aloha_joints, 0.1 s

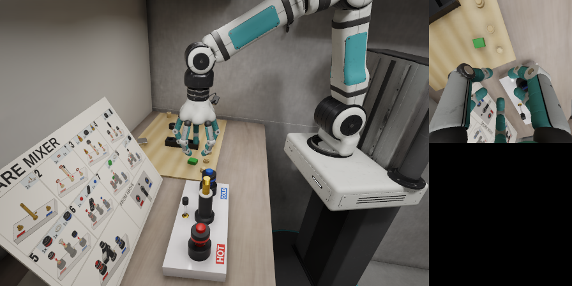R joints -1 7 115 0 58 -86, 506 11 131, 0 1 -100, 6 100 1, 56, tips 0 -36 147, 34 -11 146, 21 29 146, -21 29 146, -34 -11 146. Torso joints 583. Base. Camera 577 654 501, -17 -86 -48, -99 15 7
[-0.019, 0.126, 2.009, 0.008, 1.008, -1.499, 0.35, 0.000, -0.036, 0.147, 0.034, -0.011, 0.146, 0.021, 0.029, 0.146, -0.021, 0.029, 0.146, -0.034, -0.011, 0.146, 0.583, 0.000, 0.000, 0.000]

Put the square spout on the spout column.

[0.102, 0.196, 1.961, 0.001, 0.986, -1.637, 0.49, 0.000, -0.047, 0.147, 0.045, -0.015, 0.146, 0.028, 0.039, 0.146, -0.028, 0.038, 0.146, -0.045, -0.015, 0.146, 0.583, 0.000, 0.000, 0.000]
